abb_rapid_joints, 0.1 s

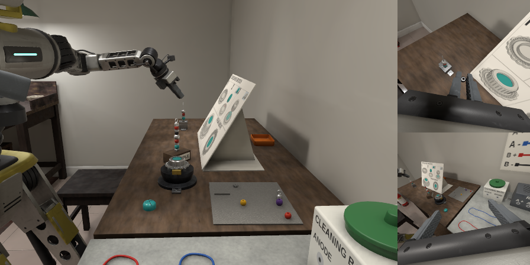R joints -10 47 61 129 -69 89 -28, 321 -337 314, 66 65 -38, 73 -68 9, 110. L joints 111 111 -107 114 -126 67 49, 359 601 176, 50 43 -75, 65 -76 0, 12. Torso joints 390. Base. Camera 544 -606 346, -8 96 -27, 100 8 0
T_ROB_R: MoveAbsJ [-10.4,46.8,61.2,129.0,-68.6,88.6,-28.0], vmax, fine, tool0;
T_ROB_R: g_MoveTo 110.0;
T_ROB_L: MoveAbsJ [111.5,111.4,-107.1,113.6,-125.7,66.5,48.8], vmax, fine, tool0;
T_ROB_L: g_MoveTo 12.4;
Set_torso [390.2];
Set_base [0.0,0.0,0.0];

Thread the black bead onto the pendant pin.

T_ROB_R: MoveAbsJ [-10.6,46.5,61.0,129.1,-68.8,88.6,-28.3], vmax, fine, tool0;
T_ROB_L: MoveAbsJ [110.9,108.7,-108.6,101.5,-125.2,61.6,46.4], vmax, fine, tool0;
T_ROB_L: g_MoveTo 7.8;
Set_torso [392.1];
Set_base [-0.2,0.0,0.0];
